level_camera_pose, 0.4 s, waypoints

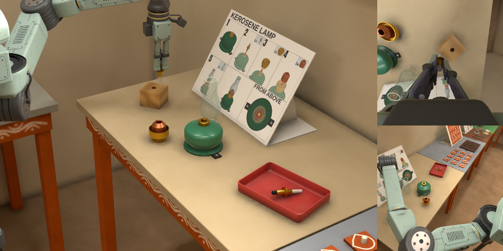R -84 799 1787, 0 100 0, -34 0 94, 11. Camera 959, 0 50 87, 100 -1 0
R479700697500600500466500594011

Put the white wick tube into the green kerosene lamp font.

R500697661500600500447500585000
